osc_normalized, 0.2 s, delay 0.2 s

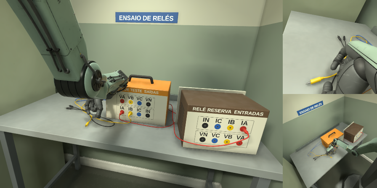R 251 517 889, -29 -12 -95, -39 92 0, 20, tips 22 29 129, 23 84 131, 8 53 90, -13 48 79. Base. Camera 173 -282 1271, 39 87 -31, 92 -40 4

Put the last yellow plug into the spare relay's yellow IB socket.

[-0.019, -0.011, -0.018, 0.001, 0.001, 0.030, 0.64, 0.000, 0.000, 0.000, 0.000, 0.000, 0.000, 0.000, 0.000, 0.000, 0.000, 0.000, 0.000, 0.000, 0.000, 0.000]
